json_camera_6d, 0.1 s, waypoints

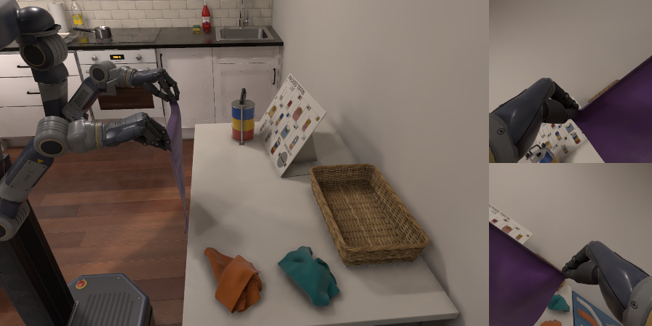R -198 -47 824, 67 47 57, 68 -70 -22, 0, tips 15 42 126, 24 48 125, 6 49 127, -10 43 56, -22 42 51. L -223 -203 1057, 69 65 31, -71 52 48, 0, tips 14 -40 125, 24 -48 125, 3 -48 126, -10 -43 56, -22 -41 51. Base. Camera 1604, 0 -83 -55
{"right": {"position": [-0.198, -0.047, 0.824], "rotation": [-0.301, -0.533, 0.791, 0.675, -0.705, -0.217], "gripper": 0.000, "thumb": [0.015, 0.042, 0.126], "index": [0.024, 0.048, 0.125], "middle": [0.006, 0.049, 0.127], "ring": [-0.010, 0.043, 0.056], "little": [-0.022, 0.042, 0.051]}, "left": {"position": [-0.223, -0.203, 1.057], "rotation": [-0.151, 0.547, -0.823, -0.705, 0.524, 0.478], "gripper": 0.000, "thumb": [0.014, -0.040, 0.125], "index": [0.024, -0.048, 0.125], "middle": [0.003, -0.048, 0.126], "ring": [-0.010, -0.043, 0.056], "little": [-0.022, -0.041, 0.051]}, "base": [0.000, 0.000, 0.000]}

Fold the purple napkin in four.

{"right": {"position": [-0.197, -0.047, 0.824], "rotation": [-0.302, -0.532, 0.791, 0.676, -0.705, -0.217], "gripper": 0.000, "thumb": [0.017, 0.068, 0.115], "index": [0.020, 0.037, 0.120], "middle": [0.005, 0.037, 0.120], "ring": [-0.010, 0.043, 0.056], "little": [-0.022, 0.042, 0.051]}, "left": {"position": [-0.223, -0.203, 1.057], "rotation": [-0.151, 0.547, -0.823, -0.705, 0.524, 0.477], "gripper": 0.000, "thumb": [0.018, -0.064, 0.115], "index": [0.021, -0.039, 0.121], "middle": [0.005, -0.038, 0.120], "ring": [-0.010, -0.043, 0.056], "little": [-0.021, -0.041, 0.051]}, "base": [0.000, 0.000, 0.000]}
